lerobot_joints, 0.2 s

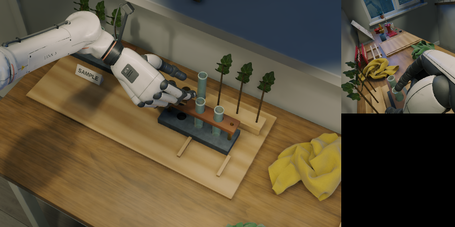R joints 17 26 88 -89 83 148, 635 -422 173, 46 -63 -63, -80 -59 1, 23, tips 22 36 176, 22 98 178, 9 62 105, -14 57 94, -30 55 84. Torso joints 428. Camera -172 -603 1194, 56 15 -81, 26 -97 0
{"j1.pos": 17.1, "j2.pos": 26.3, "j3.pos": 88.4, "j4.pos": -89.4, "j5.pos": 83.4, "j6.pos": 147.8, "grip.pos": 17, "thumb_x.pos": 21.6, "thumb_y.pos": 35.6, "thumb_z.pos": 176.1, "index_x.pos": 21.8, "index_y.pos": 98.3, "index_z.pos": 178.0, "middle_x.pos": 8.8, "middle_y.pos": 62.1, "middle_z.pos": 104.5, "ring_x.pos": -14.3, "ring_y.pos": 57.2, "ring_z.pos": 93.6, "little_x.pos": -30.3, "little_y.pos": 55.4, "little_z.pos": 84.2, "t1.pos": 427.7}

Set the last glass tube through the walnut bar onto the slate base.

{"j1.pos": 15.9, "j2.pos": 30.6, "j3.pos": 81.5, "j4.pos": -88.4, "j5.pos": 85.3, "j6.pos": 144.9, "grip.pos": 17, "thumb_x.pos": 20.8, "thumb_y.pos": 35.9, "thumb_z.pos": 176.2, "index_x.pos": 21.6, "index_y.pos": 97.5, "index_z.pos": 177.8, "middle_x.pos": 8.7, "middle_y.pos": 61.9, "middle_z.pos": 105.6, "ring_x.pos": -14.5, "ring_y.pos": 57.2, "ring_z.pos": 92.9, "little_x.pos": -30.0, "little_y.pos": 55.3, "little_z.pos": 84.0, "t1.pos": 427.6}
